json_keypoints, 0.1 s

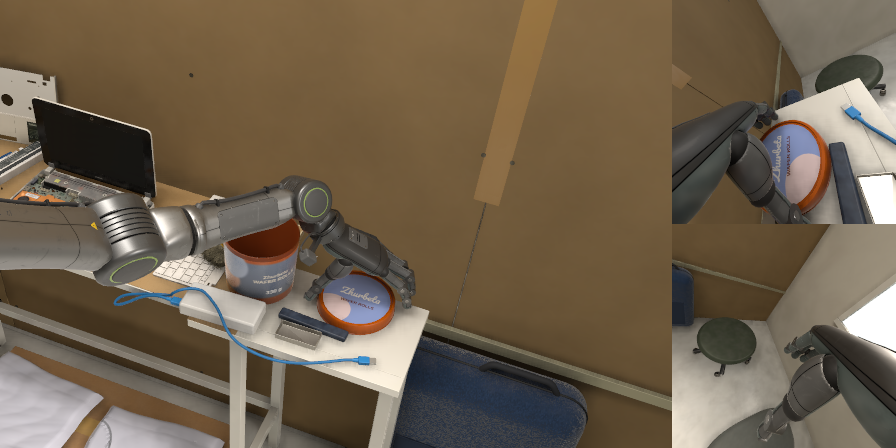R 688 -495 233, 0 0 -100, 100 0 0, 114, tips 18 -13 147, 25 124 148, 5 125 149, -15 125 145, -33 123 122. L 812 424 15, 0 0 -100, -91 42 0, 114, tips 17 33 135, 25 -144 135, 4 -144 136, -15 -145 131, -34 -141 109. Camera 262 -434 1067, 37 66 -65, 90 -42 9
{"right": {"points": [688.0, -495.2, 352.6, 620.6, -495.2, 232.7, 754.8, -495.1, 232.4], "thumb": [17.7, -12.6, 147.0], "index": [25.1, 124.1, 148.4], "middle": [4.7, 124.6, 149.1], "ring": [-14.9, 125.1, 144.7], "little": [-33.4, 122.9, 122.4]}, "left": {"points": [812.1, 424.7, 134.9, 751.3, 452.4, 14.7, 873.0, 395.8, 15.1], "thumb": [16.6, 32.8, 135.3], "index": [25.3, -143.7, 135.0], "middle": [4.5, -144.2, 136.2], "ring": [-14.5, -144.9, 131.3], "little": [-33.9, -140.7, 108.6]}}

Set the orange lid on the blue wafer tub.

{"right": {"points": [687.7, -495.1, 352.6, 620.4, -495.2, 232.7, 754.6, -495.2, 232.5]}, "left": {"points": [812.0, 424.3, 133.1, 751.4, 452.2, 12.9, 873.1, 395.6, 13.3], "thumb": [17.6, 32.0, 135.6], "index": [25.5, -143.5, 135.5], "middle": [4.5, -143.3, 137.2], "ring": [-14.6, -144.3, 131.8], "little": [-33.8, -140.0, 109.3]}}
